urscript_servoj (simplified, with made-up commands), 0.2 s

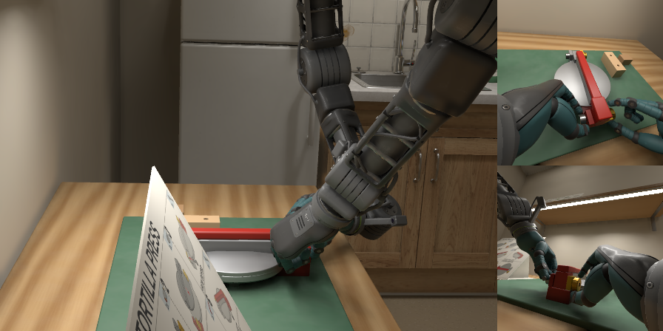R joints -13 14 -79 66 -119 -82 157, 181 31 49, 77 45 -45, 58 -20 79, 19, tips 15 23 124, 15 71 125, 6 43 74, -10 41 66. L joints 55 52 -129 113 161 20 -44, 210 101 50, -43 -50 -75, -90 30 32, 14, tips 15 -26 124, 15 -67 125, 6 -43 74, -10 -40 66. Torso joints 680. Base. Camera 742 1114 496, -38 -89 -25, -92 38 4
right: servoj([-0.2312, 0.2493, -1.3789, 1.1452, -2.0740, -1.4321, 2.7351])
right: rq_move(205)
right: set_thumb([0.015, 0.023, 0.124])
right: set_index([0.015, 0.071, 0.125])
right: set_middle([0.006, 0.043, 0.074])
right: set_ring([-0.010, 0.041, 0.066])
left: servoj([0.9611, 0.9080, -2.2504, 1.9778, 2.8047, 0.3460, -0.7690])
left: rq_move(217)
left: set_thumb([0.015, -0.026, 0.124])
left: set_index([0.015, -0.067, 0.125])
left: set_middle([0.006, -0.043, 0.074])
left: set_ring([-0.010, -0.040, 0.066])
set_torso([0.680])
set_base([0.000, 0.000, 0.0000])

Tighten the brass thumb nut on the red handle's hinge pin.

right: servoj([-0.2233, 0.2369, -1.3827, 1.1134, -2.0907, -1.4569, 2.7436])
right: rq_move(206)
right: set_thumb([0.014, 0.023, 0.124])
right: set_index([0.015, 0.070, 0.125])
left: servoj([1.0046, 0.8878, -2.2885, 1.9743, 2.8651, 0.3404, -0.7792])
left: rq_move(216)
left: set_thumb([0.015, -0.025, 0.124])
left: set_middle([0.006, -0.044, 0.075])
set_base([0.000, 0.000, 0.0001])
